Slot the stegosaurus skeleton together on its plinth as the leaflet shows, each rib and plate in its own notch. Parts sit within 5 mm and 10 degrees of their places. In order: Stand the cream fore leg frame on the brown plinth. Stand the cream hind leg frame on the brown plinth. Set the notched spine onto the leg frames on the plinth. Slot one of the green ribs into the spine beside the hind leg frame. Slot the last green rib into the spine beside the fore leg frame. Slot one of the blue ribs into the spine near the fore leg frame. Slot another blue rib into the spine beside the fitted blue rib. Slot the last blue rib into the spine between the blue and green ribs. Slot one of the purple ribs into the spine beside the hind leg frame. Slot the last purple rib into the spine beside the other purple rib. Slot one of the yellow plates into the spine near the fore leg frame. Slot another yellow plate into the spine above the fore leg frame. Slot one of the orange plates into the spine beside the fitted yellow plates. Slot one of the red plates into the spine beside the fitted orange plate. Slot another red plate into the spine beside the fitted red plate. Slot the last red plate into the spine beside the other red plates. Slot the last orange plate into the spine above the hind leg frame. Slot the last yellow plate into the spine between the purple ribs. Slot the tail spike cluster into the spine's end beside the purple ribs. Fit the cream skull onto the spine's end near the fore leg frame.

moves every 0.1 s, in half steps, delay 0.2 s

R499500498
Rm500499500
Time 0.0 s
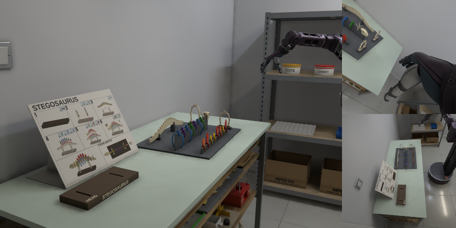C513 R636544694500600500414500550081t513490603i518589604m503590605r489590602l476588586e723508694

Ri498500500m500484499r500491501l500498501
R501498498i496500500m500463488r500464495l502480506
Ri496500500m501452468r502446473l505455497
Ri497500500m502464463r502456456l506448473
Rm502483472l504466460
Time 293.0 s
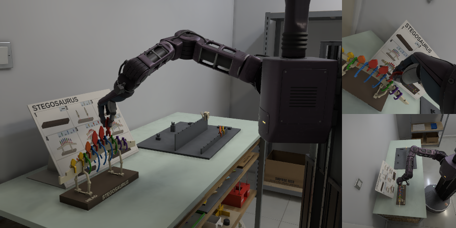C513 R447568505497600502411496546000t513532605i520545606m505545606r491536547l482535543e512507544

R503508497
R502508499
R502508499
R501508496
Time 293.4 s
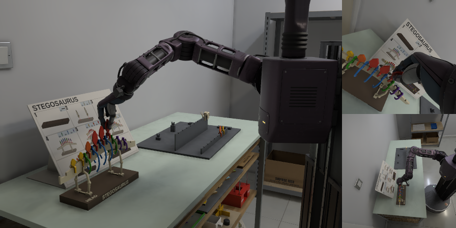C513 R447571505497600504411496546000t513532605i520545606m505545606r491536547l482535543e511508543

R501508496
R503508497
R502508499
R502508499
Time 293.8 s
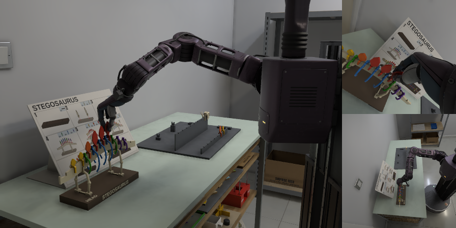C513 R447572504497600504411496546000t513532605i520545606m505545606r491536547l482535543e510509543

R501508498
hold
Rt503512496m500495498r500501500
hold
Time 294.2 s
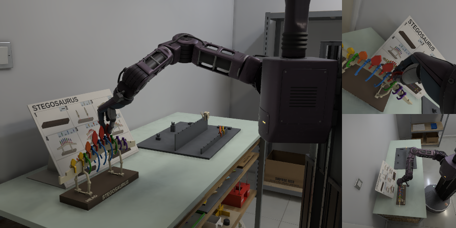C513 R447574504497600504411496546000t513532605i520545606m505545606r491536547l482535543e510510543

hold
Rt501509497i499495498m499496498
Rt500503499i500498499m500499499
Rt500499500i500501500m500501500
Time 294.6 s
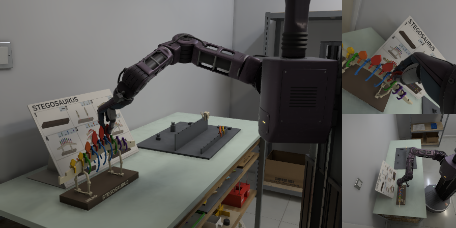C513 R447574504497600504411496546000t513532605i521545606m506545606r491536547l482535543e510510543

Rt500497500i500503500m500503500
Rt500495500i500505500m500505500
Rt500492499i499508499m500508499r500498502l500498502
Rt500495500i499506500m500506500r500499503l500499502
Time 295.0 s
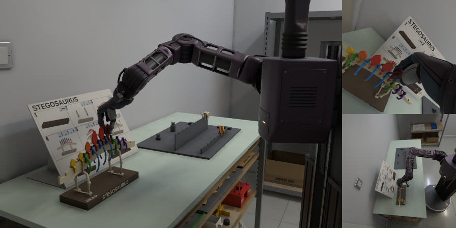C513 R447574504497600504411496546004t513530605i521547606m506547606r491536547l482535543e510510543

Rt500498500m500503500r500498506l501498505
Rr500499503l500499503
Rr500500502l500500501
Rr500500502l500500501
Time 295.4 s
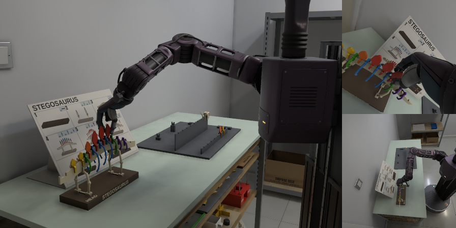C513 R447574504497600504411496546017t513525605i520554606m506554606r492534551l482533546e510510543

hold
hold
R502494499r500500502l500500501
R502486499l500500501
R504464501l500500501e510476503
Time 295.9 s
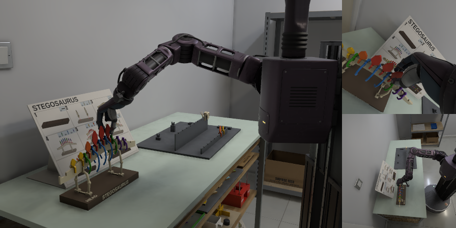C513 R447574504497600504411496546016t513525605i520554606m506554606r492534554l482533548e510510543

R504446507l501500501e518458503
R508438536e532448520
R515448567e544462547
R523464597498500499500l500500501e553482573
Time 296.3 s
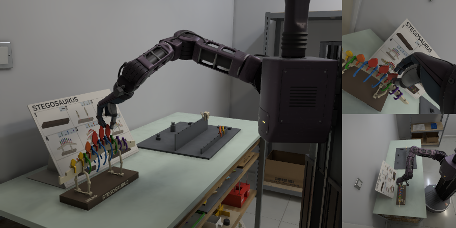C513 R447568505497600504411496546016t513525605i520554606m506554606r492534555l482533549e512505543

R529484609e557508588
R534496615
R538504614
R543508611
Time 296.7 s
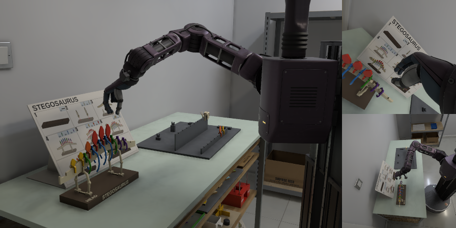C513 R452561525497600503411496546016t513525605i520554606m506554606r492534555l482533550e525502560

R550512609
R555516607
R558518604499500498500
R563520601
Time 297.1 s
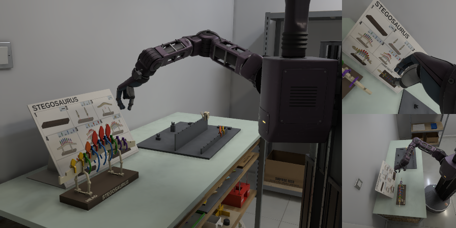C513 R460563547497600503411496546016t513525605i520554606m506554606r492534555l482533550e540509576

R566520598
R573522596
R577522590
R580524587
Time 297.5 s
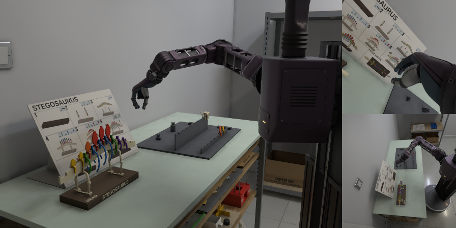C513 R472567567498600502411497546016t513525605i520554606m506554606r492534555l482533550e558520586

R583524584
R586524583501502498500
R589526579
R590526574e594562487
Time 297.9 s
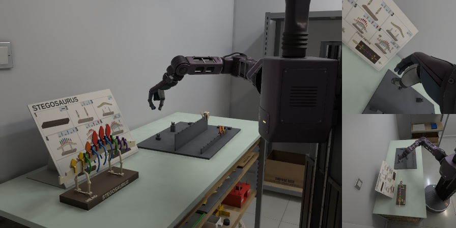C513 R488572585498600502411497546016t513525605i520554606m506554606r492534555l482533550e579535590

R594526570499500498500
R597526567
R598528563
R599528559e576546464
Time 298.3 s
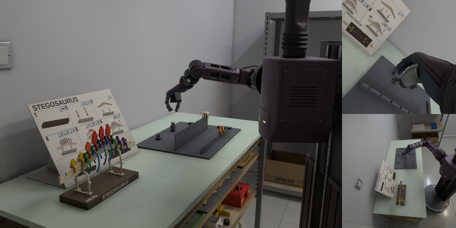C513 R507577600499600501411499546016t513525605i520554606m506554606r492534555l482533550e596546586

R601528558e568542462
R602530556e562534462
R603530552e558528461
R604532549e553524462
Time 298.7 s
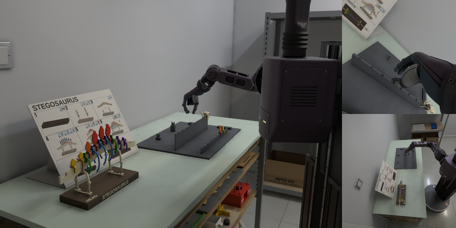C513 R524582611499600501411499546016t513525605i520554606m506554606r492534555l482533550e608553581

R602532544e547518464
R595534539499500498500e537516467
R582534533
R558534522
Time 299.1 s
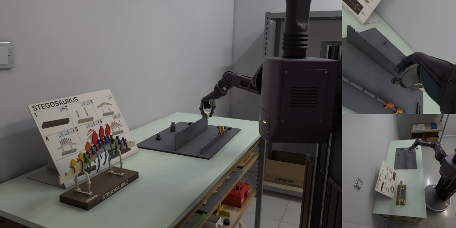C513 R545588621499600501411499546016t513525605i520554606m506554606r492534555l482533550e619558573

R538534514
R517528505
R506522502
hold
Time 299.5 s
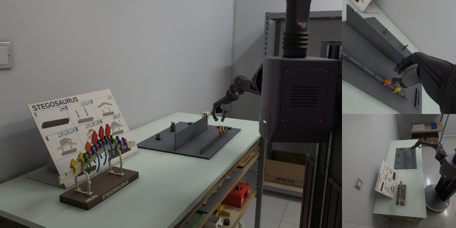C513 R558596627500600500411500546016t513525605i520554606m506554606r492534555l482533550e623561568

R497506497
hold
hold
R498498499
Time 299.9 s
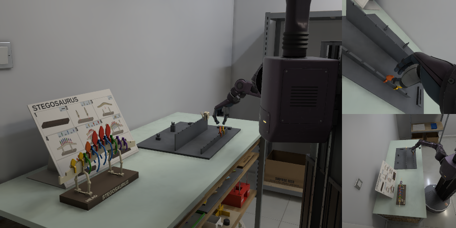C513 R559598627500600500411500546016t513525605i520554606m506554606r492534555l482533550e623561568

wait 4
R495500496
hold
hold
hold
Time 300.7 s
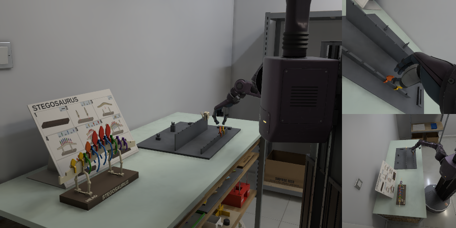C513 R558598627500600500411500546016t513525605i520554606m506554606r492534555l482533550e623561568

R498504499
R498512499
R498524499
R499532498
R499532498
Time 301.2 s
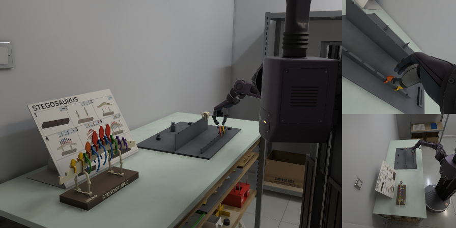C513 R558599627500600500411500546016t513525605i520554606m506554606r492534555l482533550e623561568

R499526498e493518496
R499516498
R499508498
hold
